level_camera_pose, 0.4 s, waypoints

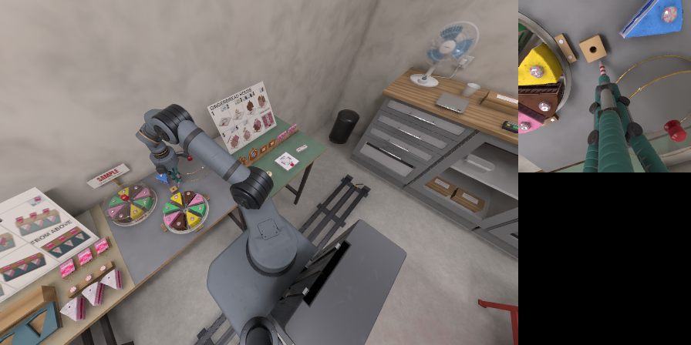R -416 738 506, -1 100 0, -89 -1 45, 5. Base. Camera 799, 0 80 60, 100 0 0
R396684376499600500411499545005 B500500500

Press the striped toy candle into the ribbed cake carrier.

R394684375499600500411499545000
